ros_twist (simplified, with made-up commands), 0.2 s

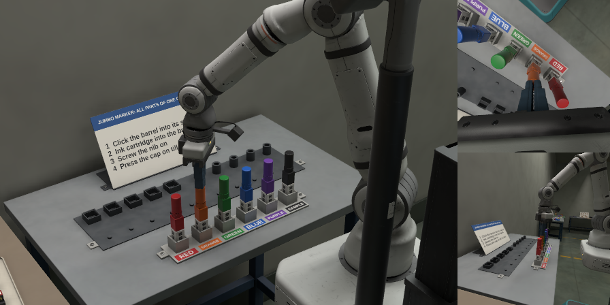R 412 233 158, 1 0 -100, -71 71 -1, 2. Base. Camera -820 907 1036, 74 -45 -49, -52 -85 -1

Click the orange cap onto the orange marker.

twist: {linear: {x: 0.002, y: 0.002, z: 0.010}, angular: {x: 0.00, y: 0.00, z: 0.00}}
gripper: {position: 0.006}
cmd_vel: {linear: {x: 0.000, y: 0.000}, angular: {z: 0.00}}
